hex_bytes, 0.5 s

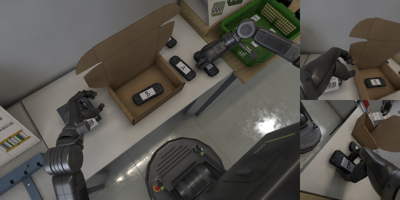R 299 796 483, -13 98 16, -83 -2 -56, 55, tips 15 12 124, 24 83 125, 6 81 126, -9 40 66, -21 39 60. L -144 627 224, 52 65 56, 66 10 -74, 29, tips 15 -25 125, 24 -69 125, 6 -69 125, -9 -40 66, -21 -39 60. Base. Camera 812, 5 94 35, 100 -5 0

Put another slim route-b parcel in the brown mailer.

7EE8147D78007FD80D7048008008007FF7F28008008008008008008008008008009955156A689AA2D765B40800800800800800800800800800800800800800800800800800800
